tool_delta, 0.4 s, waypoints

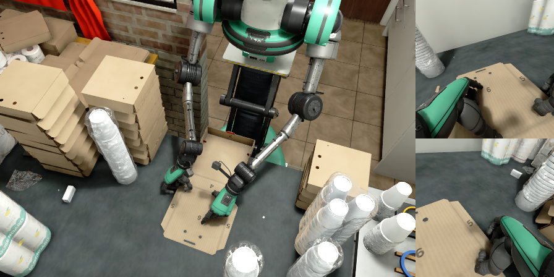R -132 1191 537, 22 93 -31, -97 19 -13, 24, tips 16 20 106, 17 73 107, 6 44 74, -10 40 66, -21 39 60. L -16 1181 466, -42 89 15, 35 1 94, 76, tips 18 17 121, 16 -106 124, 6 -44 74, -10 -40 67, -21 -39 59. Base. Camera 1192, -1 83 55, 100 2 0

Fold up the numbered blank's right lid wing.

R502499504500500500501t500500500i500500500m500500500r500500499l501500500 L489505520498497498485t494488503i497514503m500500500r500500500l500500501 B500500500
